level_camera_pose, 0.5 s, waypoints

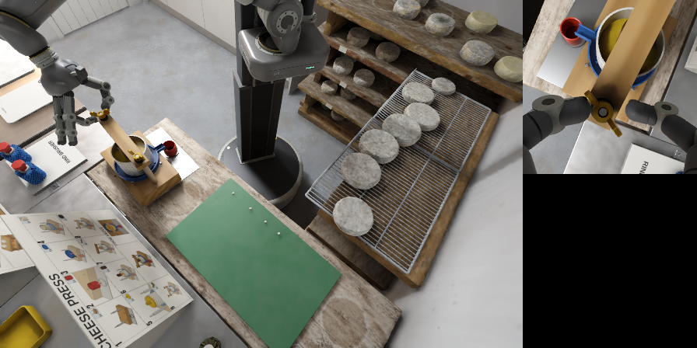R -466 632 540, 37 90 -21, -37 -7 -93, 33, tips 0 -31 157, 30 125 157, 0 25 160, -30 125 157. Base. Camera 856, 4 88 48, 100 -5 0
R383658385537590479463493407033t500500500i500500500m500500500r500500500 B500500500

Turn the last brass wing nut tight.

R383659387537590478462493408028t500499501m500495500
